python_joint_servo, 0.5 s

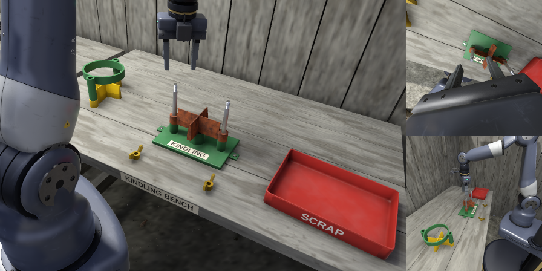R joints -23 24 81 1 74 -38, 466 176 997, 0 1 -100, 87 -49 0, 56. Torso joints 437. Base. Camera 21 -398 1322, 56 58 -60, 76 -64 8
arm.servo_j([-0.401, 0.426, 1.406, 0.013, 1.299, -0.665])
arm.gripper.move(0.056)
torso.move(0.437)
base.move(0.000, 0.000, 0.000)

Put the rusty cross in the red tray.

arm.servo_j([-0.247, 0.487, 1.529, 0.005, 1.116, -0.939])
